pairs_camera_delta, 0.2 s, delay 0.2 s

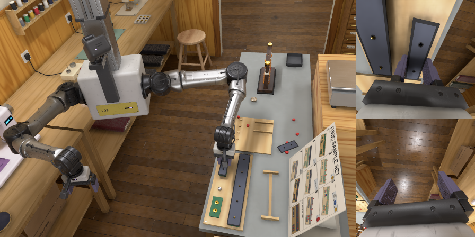R -376 275 1280, 12 74 66, -99 10 8, 94. L 223 201 1539, 12 73 67, -96 -9 28, 37. Base. Camera 1243, -12 -74 -66

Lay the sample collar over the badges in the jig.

R: position x=+0 y=+0 z=+0 | L: position x=+1 y=+2 z=+1 rotation rx=-0.1 ry=-0.3 rz=-0.3 grip=-5 | base forward=+0 left=+0 turn_left=+0.0
